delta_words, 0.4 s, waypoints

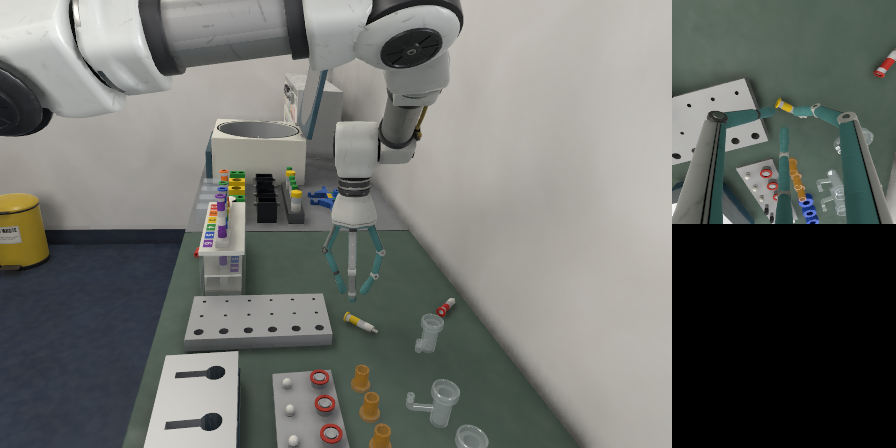R 70 467 734, 8 99 -6, 82 -10 -56, 32, tips 0 -22 200, 19 11 199, -19 11 199. Base. Camera 541, 3 40 91, 100 -8 0

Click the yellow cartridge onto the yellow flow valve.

R down 60 away 1 tipaway 0t500500500i500500500m499500500 B500500500
